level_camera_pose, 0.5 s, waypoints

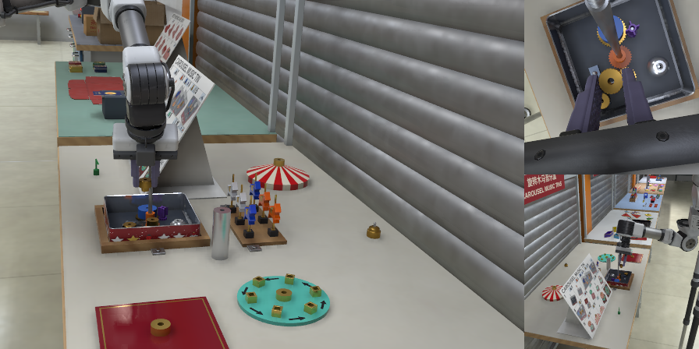R -192 393 1112, -7 90 44, 98 -1 18, 22. Base. Camera 509, 2 31 95, 100 -7 0
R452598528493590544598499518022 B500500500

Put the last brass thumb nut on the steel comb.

R443612530483589542592500539000
